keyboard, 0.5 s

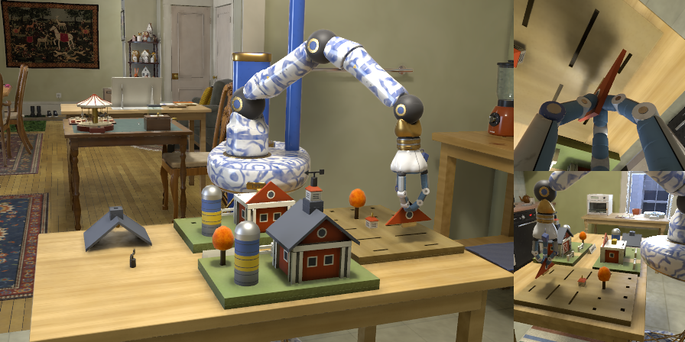R 407 388 1434, 7 100 -6, 33 -8 -94, 4, tips 0 -11 147, 8 6 146, -7 6 147. Base. Camera 488, 0 21 98, 100 -2 0

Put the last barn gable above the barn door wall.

> a104 r41 w34 x4
